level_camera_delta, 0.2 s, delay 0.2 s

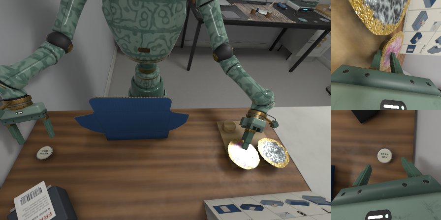R -428 522 252, 17 85 -49, -94 -1 -33, 84. L 374 549 260, -33 60 -73, -26 -80 -54, 25. Base. Camera 1395, 7 79 61, 100 -8 0

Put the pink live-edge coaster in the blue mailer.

R501500500 L501490501501500500490 B500500500
